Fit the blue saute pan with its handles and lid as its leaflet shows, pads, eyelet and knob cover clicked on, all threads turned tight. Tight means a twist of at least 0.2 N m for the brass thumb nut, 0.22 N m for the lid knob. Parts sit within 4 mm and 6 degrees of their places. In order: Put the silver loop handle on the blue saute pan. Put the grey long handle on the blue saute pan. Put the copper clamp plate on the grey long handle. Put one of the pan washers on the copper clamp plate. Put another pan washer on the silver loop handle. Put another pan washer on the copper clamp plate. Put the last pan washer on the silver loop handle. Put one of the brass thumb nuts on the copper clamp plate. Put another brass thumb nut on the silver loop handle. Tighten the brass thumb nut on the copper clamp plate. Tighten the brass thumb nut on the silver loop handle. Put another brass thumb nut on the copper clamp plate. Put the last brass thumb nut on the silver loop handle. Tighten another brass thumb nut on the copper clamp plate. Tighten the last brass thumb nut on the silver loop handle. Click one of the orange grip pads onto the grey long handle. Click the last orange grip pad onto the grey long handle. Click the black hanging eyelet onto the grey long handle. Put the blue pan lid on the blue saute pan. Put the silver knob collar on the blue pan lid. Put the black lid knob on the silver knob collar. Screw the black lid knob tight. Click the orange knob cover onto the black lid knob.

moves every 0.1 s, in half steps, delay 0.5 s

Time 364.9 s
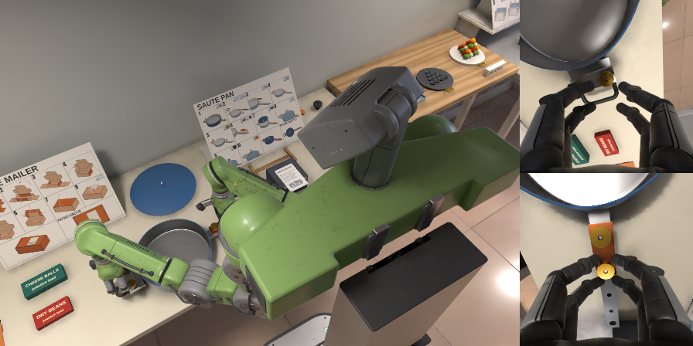C550 R459789443500600500452500588016t519484647i518516647m482516646r482485647e530741413 L383781384500600500524500403033t518524646i518475646m482476647r482524647e454736359

R505498498500378500500
R503498499500378500500
R503498499500378500500
R503498499500378500500
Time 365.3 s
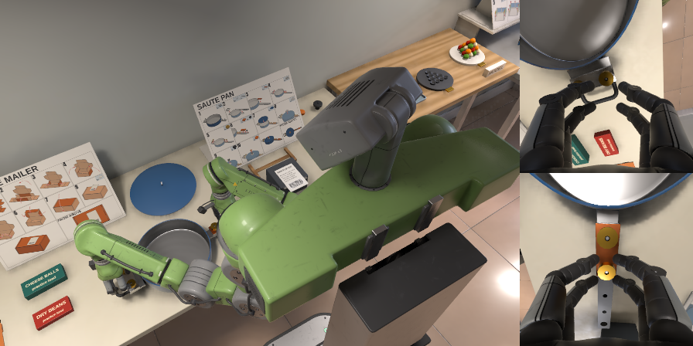C550 R460789442500600500433500574018t519483646i518517647m482517646r482480647e530741413 L383781384500600500524500403033t518524646i518475646m482476647r482524647e454736359

R503500499501386498500t500497500i500504500m500503500r500497500
R501498503501426498500t500493500i500507500m500507500r500493500
R500498504500472500500i500507500
R498498505
